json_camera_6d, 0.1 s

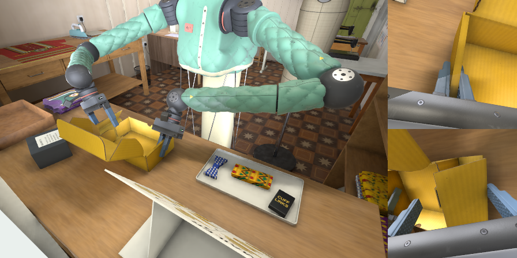R -350 -13 800, 37 88 28, -79 15 59, 110. L -125 89 738, -33 95 0, -87 -30 40, 9. Base. Camera 1390, 0 -81 -59
{"right": {"position": [-0.350, -0.013, 0.800], "rotation": [-0.481, 0.443, -0.757, -0.793, 0.149, 0.591], "gripper": 0.110}, "left": {"position": [-0.125, 0.089, 0.738], "rotation": [-0.374, -0.133, -0.918, -0.868, -0.297, 0.397], "gripper": 0.009}, "base": [0.000, 0.000, 0.000]}

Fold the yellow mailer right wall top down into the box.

{"right": {"position": [-0.340, -0.022, 0.790], "rotation": [-0.476, 0.398, -0.784, -0.746, 0.288, 0.600], "gripper": 0.110}, "left": {"position": [-0.125, 0.096, 0.743], "rotation": [-0.362, -0.156, -0.919, -0.870, -0.297, 0.393], "gripper": 0.000}, "base": [0.000, 0.000, -0.001]}
